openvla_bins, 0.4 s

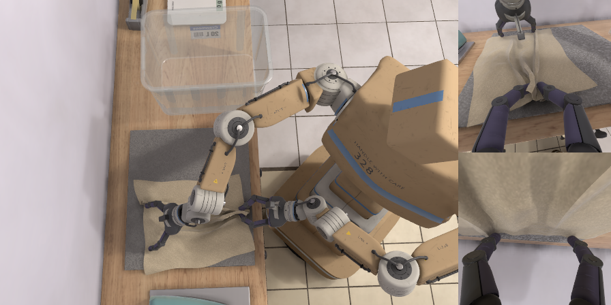R -244 230 1293, -69 32 65, 14 94 -31, 116, tips 0 -67 146, 0 66 147. L 42 186 1297, -88 9 46, 8 -94 33, 0, tips 0 11 145, 0 -6 143. Camera 1328, 0 -32 -95

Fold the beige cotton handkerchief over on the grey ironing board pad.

128 125 128 128 128 127 207 128 133 128 128 123 127 128 128 128 128 128 128 0 128 128 128 128 128 128
